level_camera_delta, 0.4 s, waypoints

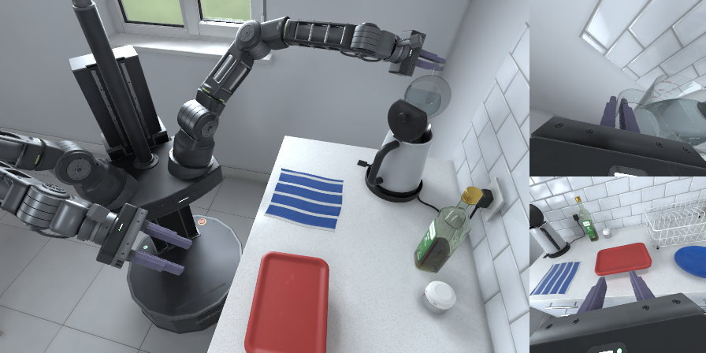R -186 571 332, 84 53 -9, -11 0 -99, 48. L 493 435 867, 92 36 18, -24 85 -47, 10. Camera 1693, -2 72 70, 100 2 0

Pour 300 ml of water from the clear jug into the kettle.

R499500500500500499500 L496490493506500497490
